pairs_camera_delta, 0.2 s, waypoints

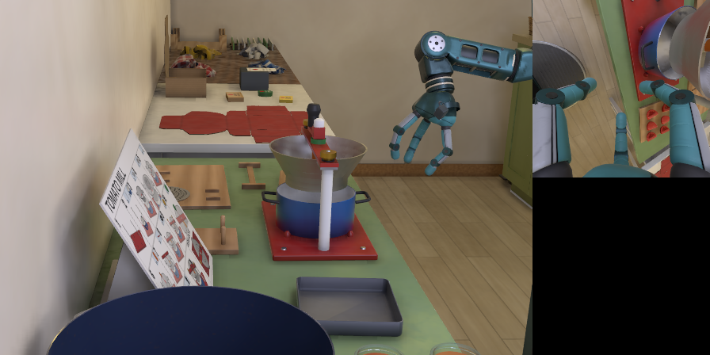R 316 -42 1652, -42 89 19, -73 -45 51, 69, tips 0 -50 153, 34 20 153, -34 20 153. Base. Camera 1356, 2 -96 -30

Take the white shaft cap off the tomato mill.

position x=-23 y=-45 z=-21 rotation rx=-7.2 ry=+15.6 rz=+3.3 grip=-28 thumb thumb_x=+0 thumb_y=+20 thumb_z=-1 index index_x=-11 index_y=-7 index_z=+0 middle middle_x=+12 middle_y=-7 middle_z=-1
